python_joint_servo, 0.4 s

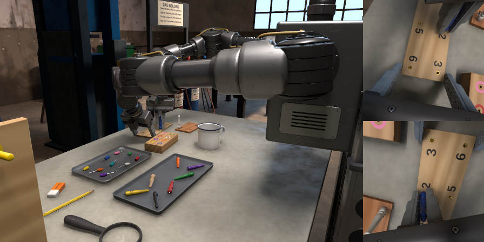R joints 97 15 -113 72 -72 12 34, 612 -179 23, 0 0 -100, 92 40 0, 11. L joints 84 -1 -96 51 -55 17 58, 633 -81 17, 2 -53 -85, -100 -3 0, 75. Torso joints 655. Base. Camera 55 825 397, 40 -87 -29, -91 -42 0
right.servo_j([1.686, 0.269, -1.965, 1.265, -1.252, 0.215, 0.601])
right.gripper.move(0.011)
left.servo_j([1.462, -0.019, -1.669, 0.895, -0.960, 0.292, 1.010])
left.gripper.move(0.075)
torso.move(0.655)
base.move(0.000, 0.000, 0.000)

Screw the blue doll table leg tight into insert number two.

right.servo_j([1.682, 0.270, -1.953, 1.262, -1.264, 0.206, 1.479])
right.gripper.move(0.009)
left.servo_j([1.465, -0.020, -1.669, 0.894, -0.962, 0.295, 1.009])
left.gripper.move(0.070)
torso.move(0.653)
